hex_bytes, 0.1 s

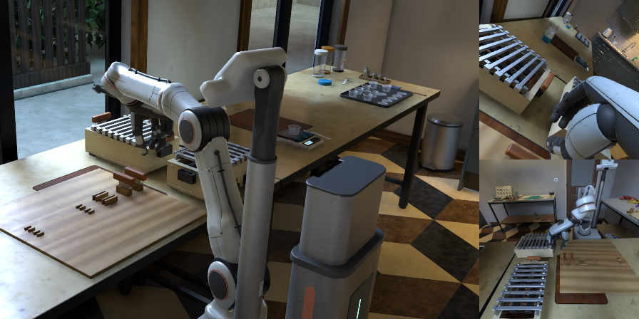R -226 721 1831, 4 100 6, 58 -7 81, 25, tips 21 43 177, 33 90 178, 9 90 178, -14 57 94, -30 55 85. Base. Camera 867, 3 38 93, 100 -8 0

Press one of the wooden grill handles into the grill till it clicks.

84A74A857800800800D0A800800800800800800800800800800800800800800800800800800
